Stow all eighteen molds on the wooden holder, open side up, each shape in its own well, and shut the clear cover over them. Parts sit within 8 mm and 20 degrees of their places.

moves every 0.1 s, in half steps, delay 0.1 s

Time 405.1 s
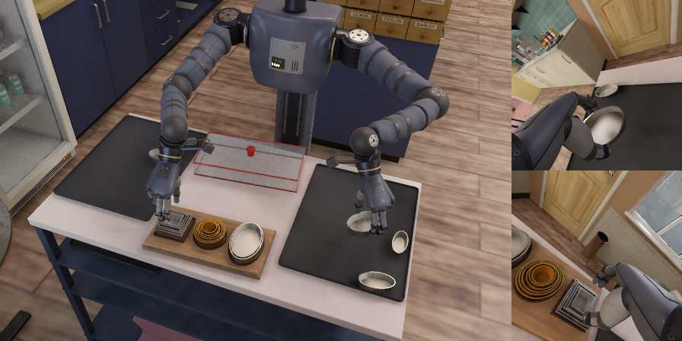C543 R445733463500600500473500404054t515512625i524581626m506581626r490541566l478539559e439703564 L579732454500600500463500593064t515494624i524415625m506414625r490460560l479460554e632689529

hold
Rl501500500 Lr500499498l500499498
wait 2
Lr499499499l500499499 B500500497
B500500486
B500500470
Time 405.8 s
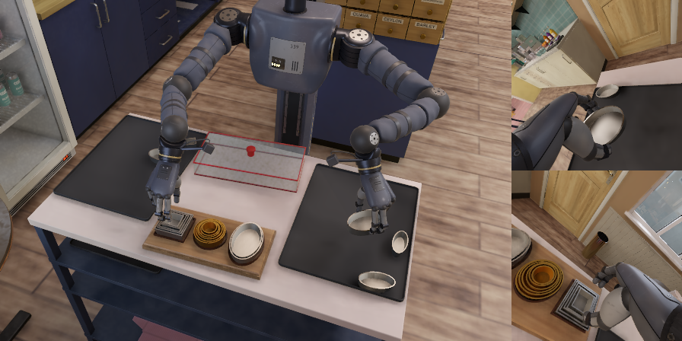C543 R445733463500600500473500404054t515512625i524581626m506581626r490541566l479540559e439703564 L578732454500600500463500593064t515494624i524415625m506414625r490459557l478459551e632688529

R494500503 L494498500r500498500 B500500454
L492496500 B500500443
R494500503 L493496501 B500500435
R499500501 B500500430
B500500428
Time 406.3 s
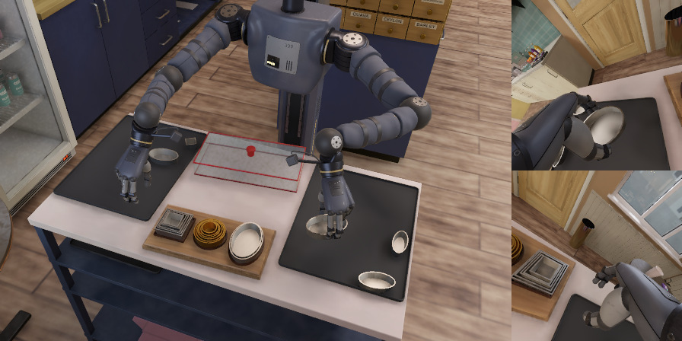C543 R417733482499600500457500410054t515512625i524581626m506581626r490541566l479540559e428703583 L546732450500600501480499598064t515494624i524415625m506414625r490457556l478458551e612688514

B500500430
B500500436
B500500445
B500500457
L504500499 B500500471
